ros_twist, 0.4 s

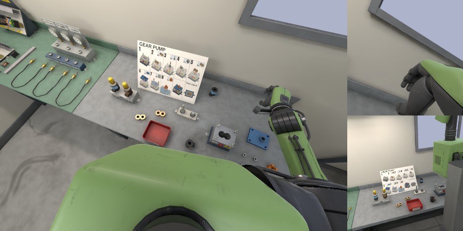R 491 -347 1138, 46 -5 -89, 83 -35 45, 35, tips 15 23 124, 23 73 125, 6 73 125, -10 40 66. Head 11 67. Camera 107 10 1648, 39 8 -92, 19 -98 0

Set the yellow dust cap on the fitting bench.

twist: {linear: {x: -0.003, y: 0.130, z: -0.043}, angular: {x: 0.07, y: 0.70, z: -0.20}}
gripper: {position: 0.042}
thumb: {thumb_x: 0.000, thumb_y: 0.000, thumb_z: 0.000}
index: {index_x: 0.000, index_y: 0.000, index_z: 0.000}
middle: {middle_x: 0.000, middle_y: 0.000, middle_z: 0.000}
ring: {ring_x: 0.000, ring_y: 0.000, ring_z: 0.000}
head: {pan: 0.00, tilt: 0.00}
